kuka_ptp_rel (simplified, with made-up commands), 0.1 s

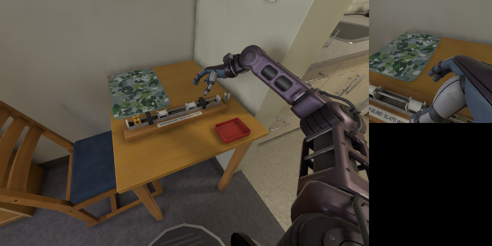R joints 75 57 -61 83 102 -59 24, 580 -208 894, -9 61 -79, 99 14 -1, 68, tips 13 -1 104, 20 81 105, 5 79 105, -8 34 56, -18 33 50. Torso joints 489. Base. Head -15 47. Camera 128 -23 1209, 66 -17 -73, -26 -97 0

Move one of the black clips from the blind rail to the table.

PTP_REL {A1 -1.54, A2 -0.47, A3 0.37, A4 -2.14, A5 0.70, A6 0.54, A7 -2.77}
GRIP(57.3)
SET_thumb({thumb_x 0.5, thumb_y 10.0, thumb_z 0.0})
SET_index({index_x 0.0, index_y -4.8, index_z 0.5})
SET_middle({middle_x 0.0, middle_y -5.8, middle_z -0.5})
SET_ring({ring_x 0.5, ring_y 0.7, ring_z -1.5})
